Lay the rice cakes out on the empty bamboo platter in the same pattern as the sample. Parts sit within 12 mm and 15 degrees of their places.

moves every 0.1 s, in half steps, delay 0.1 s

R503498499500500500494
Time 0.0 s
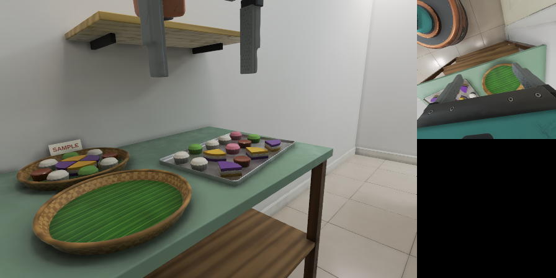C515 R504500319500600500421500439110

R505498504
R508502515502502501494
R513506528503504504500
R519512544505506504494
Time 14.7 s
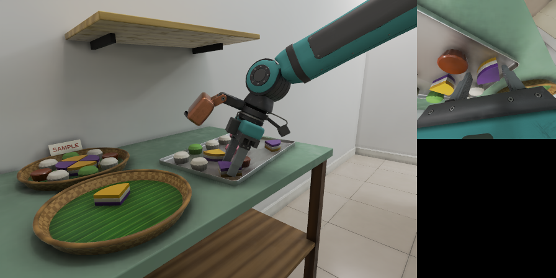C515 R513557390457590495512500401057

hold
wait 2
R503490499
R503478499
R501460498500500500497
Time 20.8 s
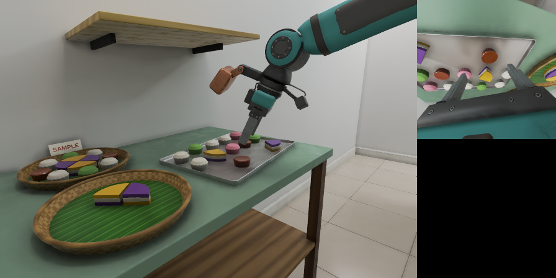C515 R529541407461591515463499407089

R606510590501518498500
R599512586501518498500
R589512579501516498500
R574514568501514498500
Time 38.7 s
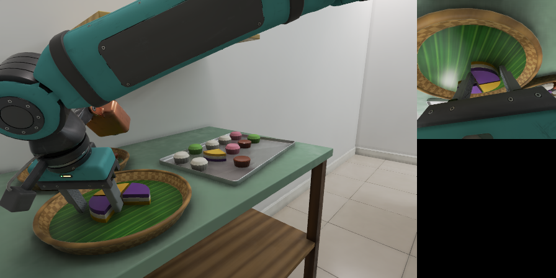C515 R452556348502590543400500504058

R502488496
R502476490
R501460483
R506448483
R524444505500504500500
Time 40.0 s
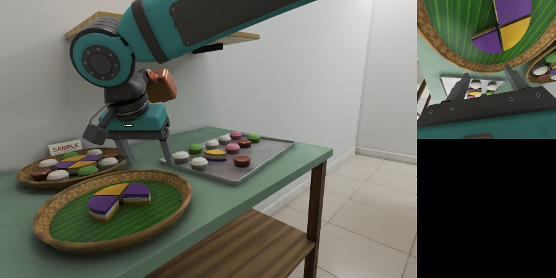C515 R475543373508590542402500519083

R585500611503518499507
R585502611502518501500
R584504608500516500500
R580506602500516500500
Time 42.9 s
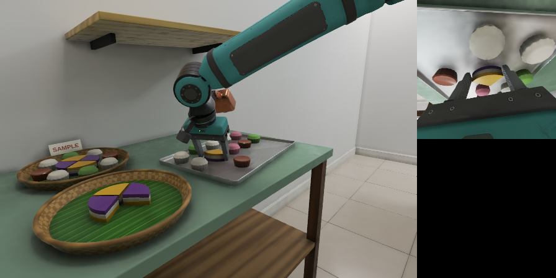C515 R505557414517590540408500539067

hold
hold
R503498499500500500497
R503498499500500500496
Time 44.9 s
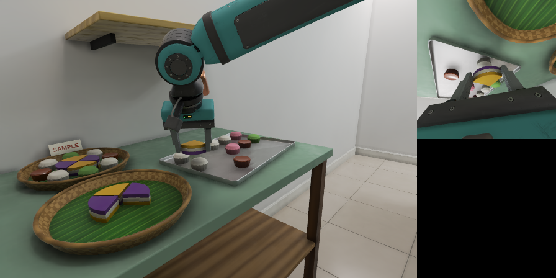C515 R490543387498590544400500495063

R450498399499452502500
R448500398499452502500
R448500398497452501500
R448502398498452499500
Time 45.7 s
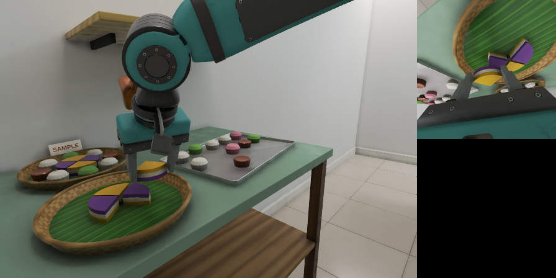C515 R473545356477590538415501447063

R471510440497472501500
R479508455499478502500
R489506468499484502500
R495504482
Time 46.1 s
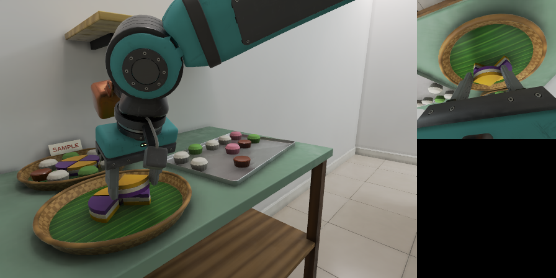C515 R468547346471590533425500434063

hold
R501498498
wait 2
R498506499
R496516498
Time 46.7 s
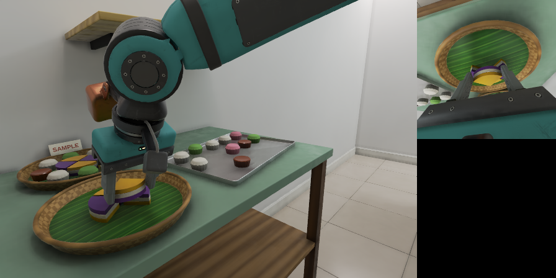C515 R468547345470590532427500432063

R496528498
R498534499
R501534498
R503530499
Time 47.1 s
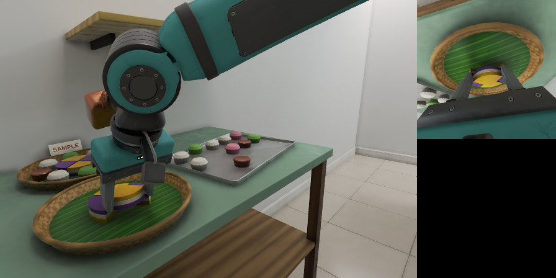C515 R467551345470590532427500432063

R503520499
R503512499
hold
R503502499500500500517
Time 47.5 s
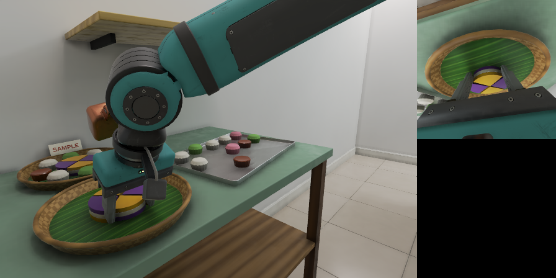C515 R467556345470590532427500432063

hold
hold
hold
R503496499
R505488498
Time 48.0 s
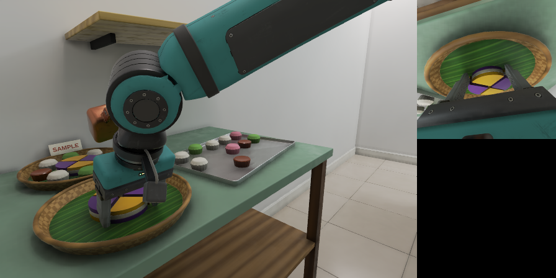C515 R467557345470590532427500432080

R510476494
R515458487
R523444489
R533440514
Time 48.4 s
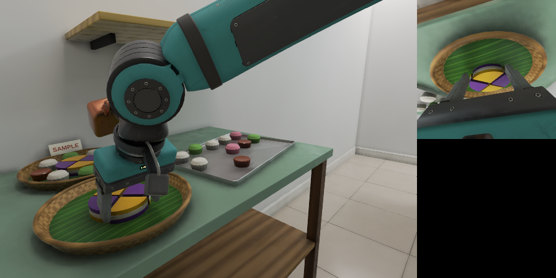C515 R468553343470590532427500432080

R548444549500500500497
R557454586500498500500
R563464611500498500497
R564476623
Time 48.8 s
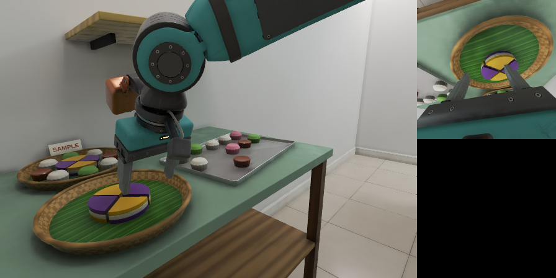C515 R477544355470590531427500431074

R566482628500500500497
R564486632
R561490633502498501497
R561492633
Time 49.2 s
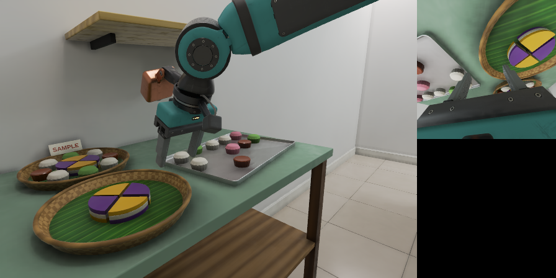C515 R486542373470590531428499431068

R560494632503498499497
R559496634
R559498634
R558500636
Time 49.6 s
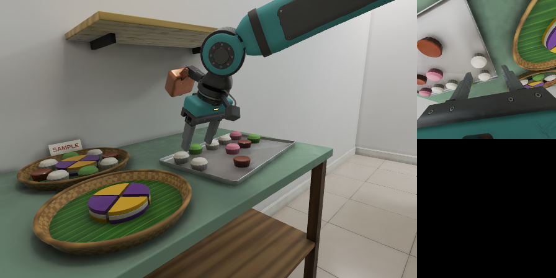C515 R496541399470590531429500430065

R558500636502500501500
R556502635502498501500
R555504636502498501497
R553506636
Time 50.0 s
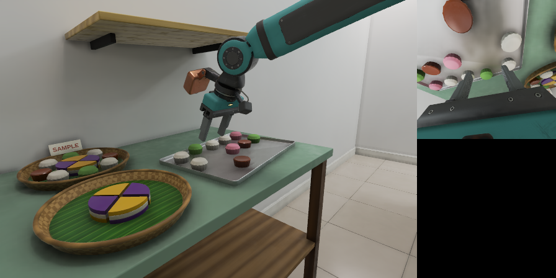C515 R505542418469590530429500429065

R554508634
R549510627
R545512616501498498500
R535514598
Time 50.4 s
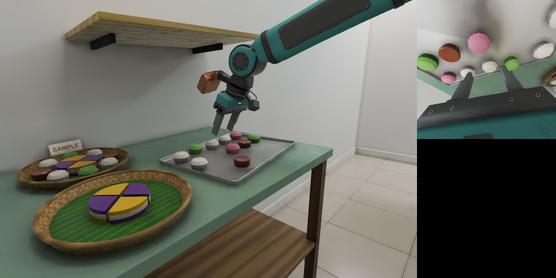C515 R514544443469590530430500429062

R529512580
R521512559
R514508540
R509504522
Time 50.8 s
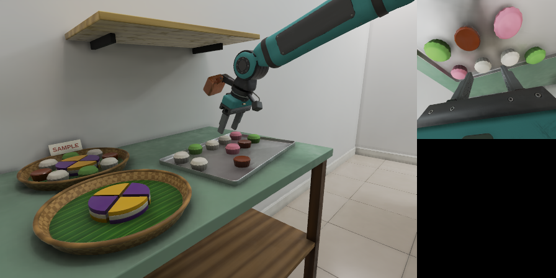C515 R518546454469590530430500428062

hold
R501498503
hold
hold
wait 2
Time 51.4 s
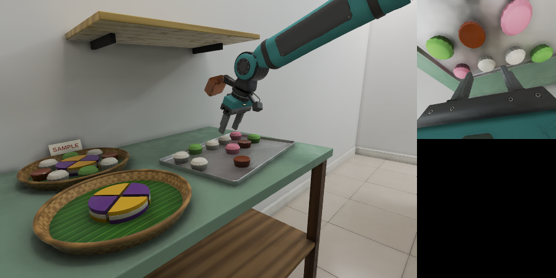C515 R518547456469590530430500428062

R501498498
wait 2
R497506501
R495516502
R490530506
R488540512
R488540512
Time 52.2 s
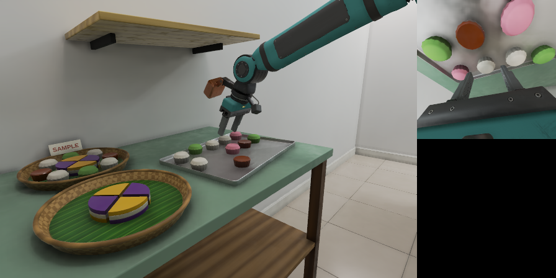C515 R517550456469590530430500428062

R490536513
R492526507
R496516505
hold
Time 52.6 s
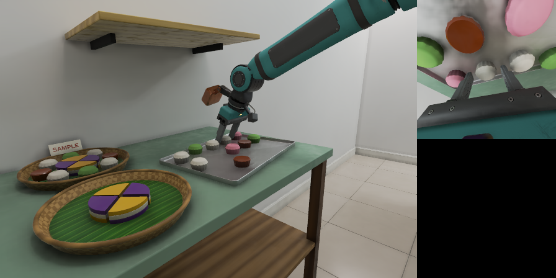C515 R515556458469590530430500428062

hold
hold
R503498499499500502479
hold
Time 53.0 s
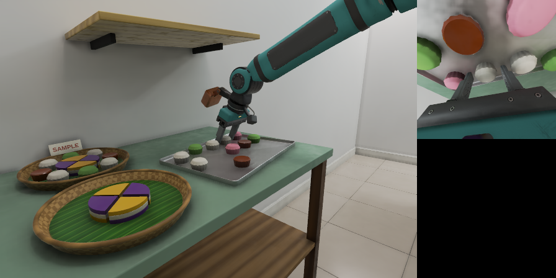C515 R514557459469590530430500428052

hold
R500498500
hold
hold
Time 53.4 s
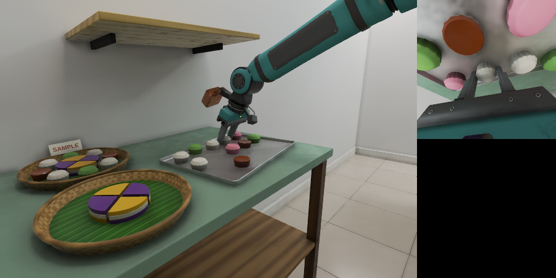C515 R515557459469590530430500428042

hold
R503488499502500501497
R504476497502500501496
R502456496500500500508
R499442488
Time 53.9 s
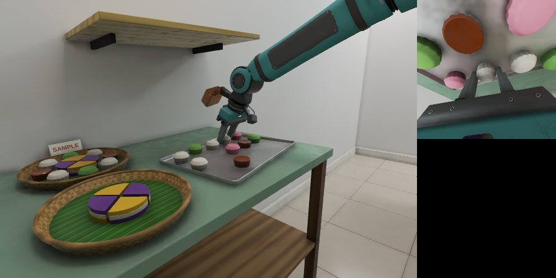C515 R515555459469590531430500428039

R490438464500494500508
R479442433500488500500
R470454400500482500500
R462464378500478500500
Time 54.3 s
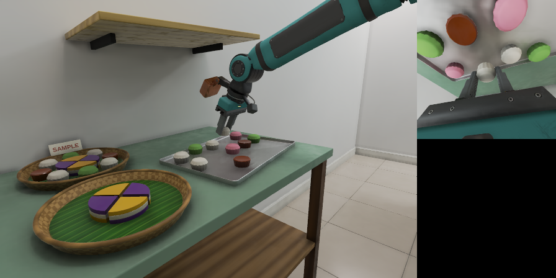C515 R512546452468590529433500426039

R458474368500476500500
R456480364500476500500
R456486362499476502500
R457490361497476501500
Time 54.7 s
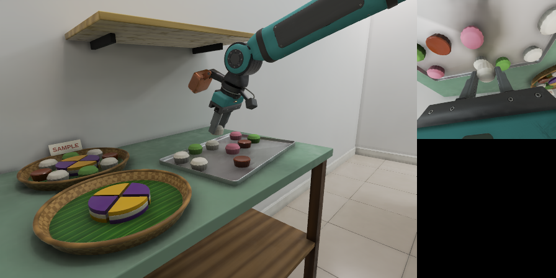C515 R505542430465590525443501418038

R457494361497474501500
R455496360497474501500
R455500360499476502500
R457502361499476502500
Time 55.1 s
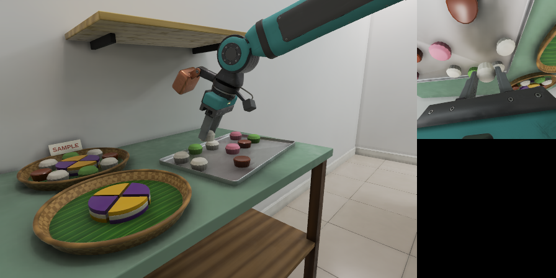C515 R498541407461590520456501410039

R457504361500476500500
R456506362498474499500
R456508362498474499500
R458510363497476501500
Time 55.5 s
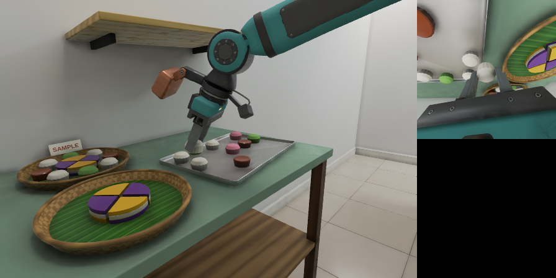C515 R490542384459590515469501405039

R461514371499478502500
R465516382499478502500
R470516400497482501500
R475516417497484501500
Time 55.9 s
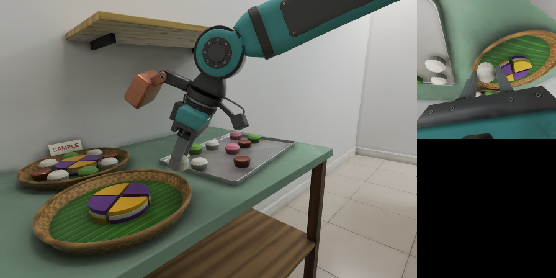C515 R483544363457590509481501402039

R482514440
R488510459500492500500
R495506478
hold
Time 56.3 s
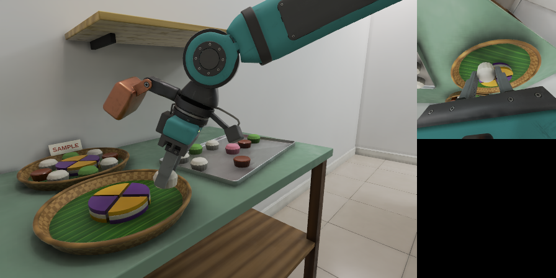C515 R480547354457590506487500401039

hold
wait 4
R504496500
hold
hold
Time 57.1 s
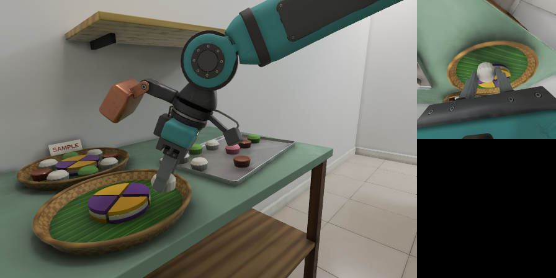C515 R480547353457590506488500401039

R502506501
R502516501
R502528501
R502534501
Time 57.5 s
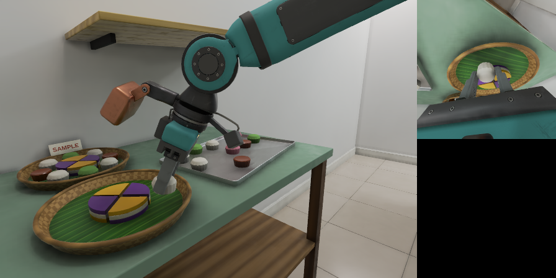C515 R480550353457590506488500401039

R502534501
R502530501
R503520499
R503512499
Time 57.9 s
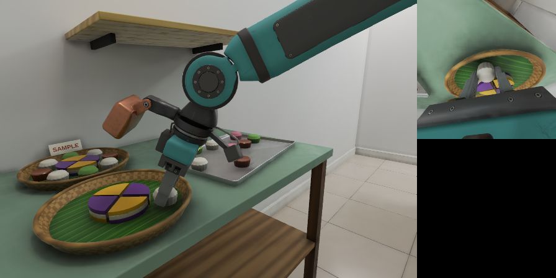C515 R480556353457590506488500401039

hold
R502500501500500500515
R502498501
hold
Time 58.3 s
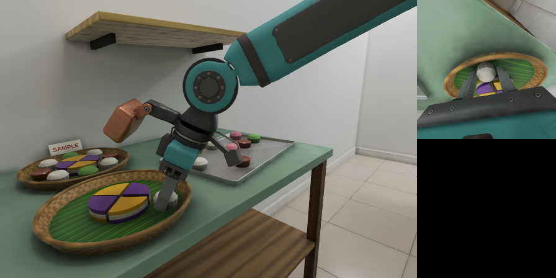C515 R480556353457590506488500401054

hold
R504496500
R507488499
R512480499
R517464497
R527452499
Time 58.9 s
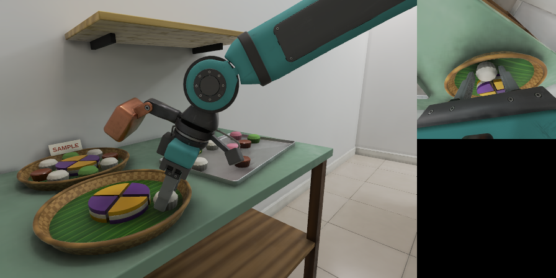C515 R480555353457590506488500401054

R542448515499502502500
R558450536500506500509
R572460558500512500500
R581470576500514500500
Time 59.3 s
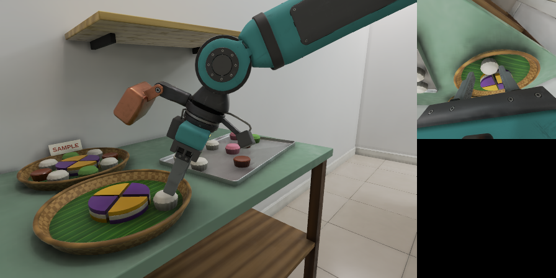C515 R486548355457590506487500401057

R587480587500516500500
R589486593500518500500
R588492595501518498500
R587496596501518498500
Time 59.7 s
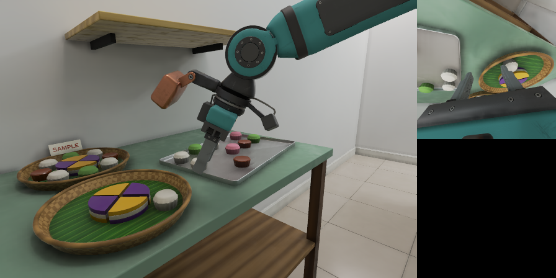C515 R500544369457590509478500402063

R586498598501518498500
R585500595501518498500
R579504590501516498500
R571506584501514498500
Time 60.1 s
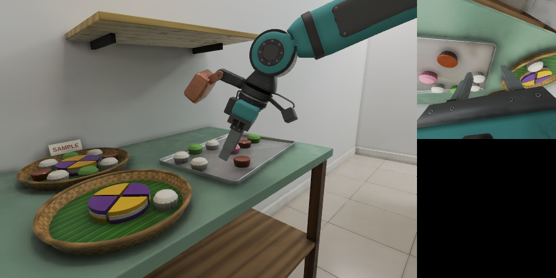C515 R514544385459590513468499405063

R559508572501512498500
R549508561501510498500
R534508545501508498500
R523508531501506498500
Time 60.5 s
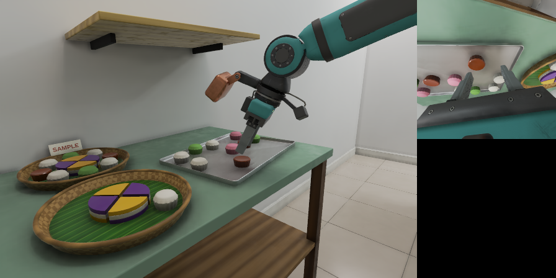C515 R525545398461591516461499408063

R514504518
hold
R504498502
hold
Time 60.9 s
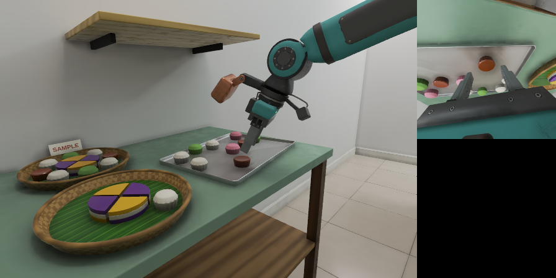C515 R527546402462591517459500409063

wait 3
R501498498
hold
hold
R496508498
R493518501
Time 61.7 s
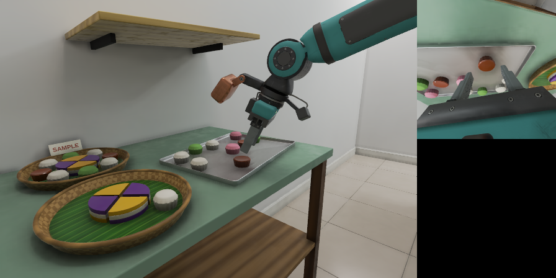C515 R527547402462591517459500409063

R485532504
R482540505
R481542507
R486536507
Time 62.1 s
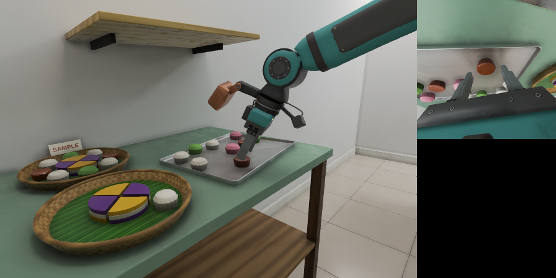C515 R524553403462591517459500409063

R491526505
R495516502
hold
hold
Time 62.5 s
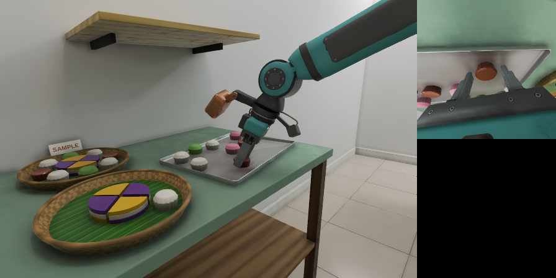C515 R523557403462591517459500409063

hold
R500498500502500501479
hold
hold
hold
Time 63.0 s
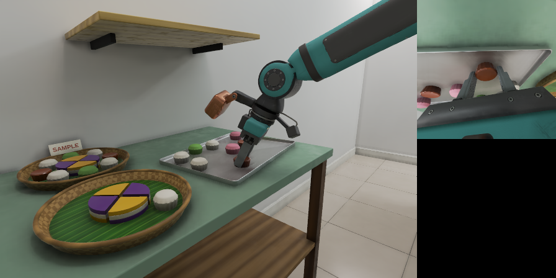C515 R523557403462591517459500409045

hold
hold
R503488499
R503476499500500500497
R501458498500500500496
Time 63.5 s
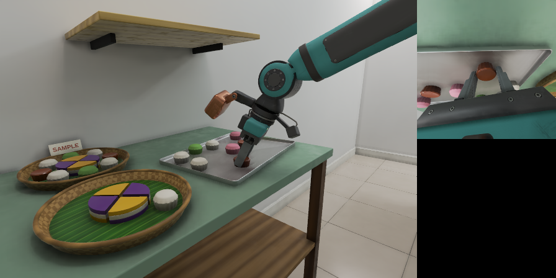C515 R523556403462591518459500409042

R496446494500500500508
R473446478500492500500
R446454459499480502508
R418466439499470502500
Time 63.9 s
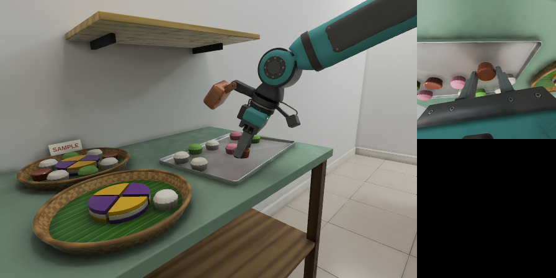C515 R520548402461591517461501408040

R403476428500462500500
R393482421500460500500
R390488419499458502500
R391494418497458501500
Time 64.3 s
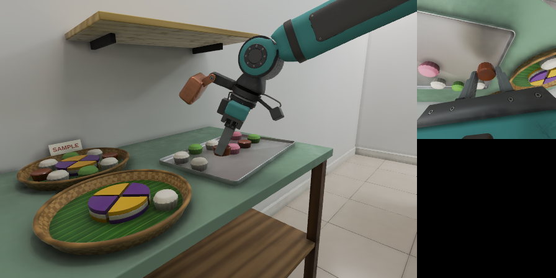C515 R507545392459591510478501402039

R392498418497458501500
R399502424497460501500
R407504430499464502500
R422508441499470502500
